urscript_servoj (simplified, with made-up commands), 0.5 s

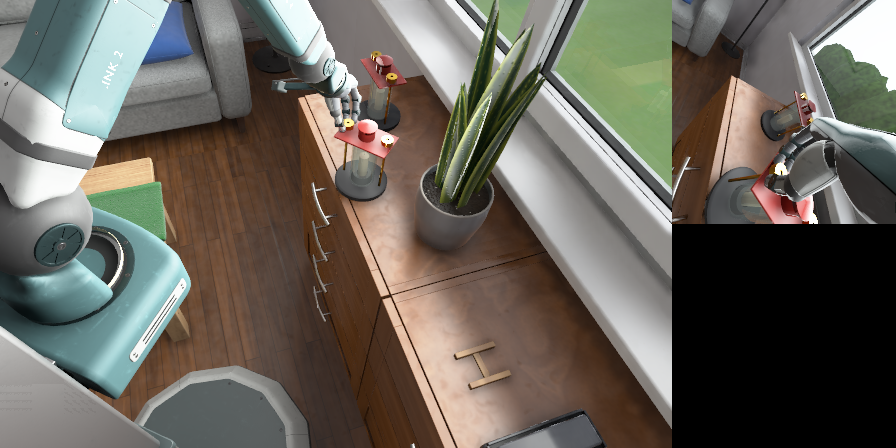R joints 15 42 107 -6 -18, 623 -119 164, -2 -22 -98, 100 0 -2, 17, tips 18 29 125, 21 61 125, 4 62 125. Torso joints 763. Base. Camera -91 -354 810, 56 19 -80, 36 -93 3
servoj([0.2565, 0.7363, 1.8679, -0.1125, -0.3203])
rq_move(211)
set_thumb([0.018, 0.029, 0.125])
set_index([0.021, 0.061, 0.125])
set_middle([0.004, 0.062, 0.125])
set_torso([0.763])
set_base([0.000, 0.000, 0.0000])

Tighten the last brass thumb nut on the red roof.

servoj([0.2578, 0.7424, 1.8610, -0.1137, -0.3247])
rq_move(180)
set_thumb([0.017, 0.022, 0.124])
set_index([0.022, 0.069, 0.125])
set_middle([0.004, 0.069, 0.125])
set_base([0.000, 0.000, 0.0002])
